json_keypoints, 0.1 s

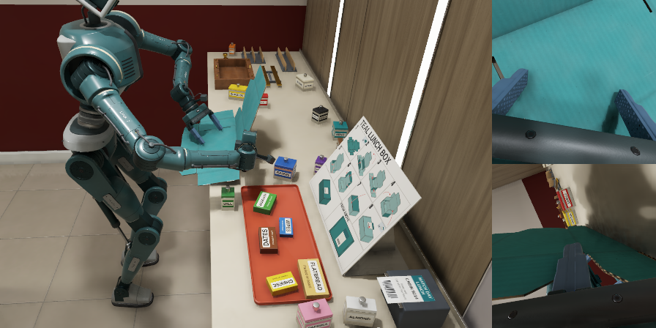R 548 -167 928, 14 97 -22, -13 -20 -97, 0. L 405 23 841, 58 -39 -71, -63 -77 -9, 110. Base. Camera 423 -1437 1678, 7 83 -56, 100 -7 2
{"right": {"points": [530.9, -282.9, 953.9, 548.9, -165.0, 937.4, 546.4, -169.0, 917.9]}, "left": {"points": [335.5, 69.7, 926.6, 364.6, -27.1, 835.0, 446.0, 73.5, 846.7]}, "base": [0.0, 0.0, 0.000]}

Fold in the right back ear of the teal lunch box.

{"right": {"points": [518.1, -281.1, 949.6, 535.0, -163.0, 933.4, 532.4, -167.1, 913.8]}, "left": {"points": [346.8, 76.6, 915.1, 366.4, -26.9, 828.3, 450.0, 72.7, 825.9]}, "base": [-0.1, -0.1, 0.000]}
